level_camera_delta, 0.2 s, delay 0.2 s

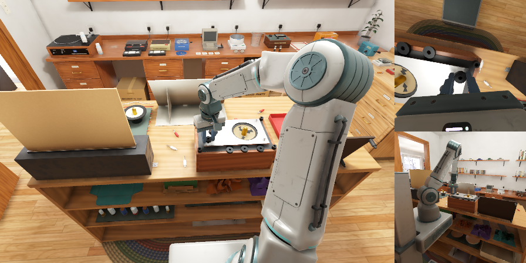R 45 564 529, 0 100 0, -94 0 -33, 29. Base. Head -3 45. Camera 736, 0 70 71, 100 0 0

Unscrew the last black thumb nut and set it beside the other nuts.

R500502503500500501471 B500500500
